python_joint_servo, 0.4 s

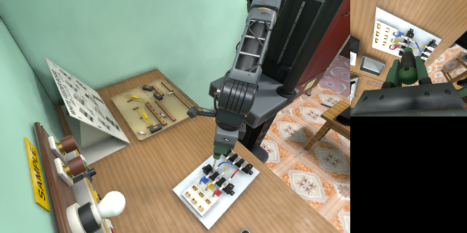R joints -31 28 90 -1 62 81, 482 248 1008, 0 -2 -100, -76 -65 1, 31. Torso joints 498. Base. Camera 796 447 1484, -41 -56 -72, -81 58 0
arm.servo_j([-0.539, 0.484, 1.577, -0.024, 1.091, 1.418])
arm.gripper.move(0.031)
torso.move(0.498)
base.move(0.000, 0.000, 0.000)

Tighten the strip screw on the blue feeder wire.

arm.servo_j([-0.533, 0.498, 1.562, -0.010, 1.095, 2.359])
arm.gripper.move(0.022)
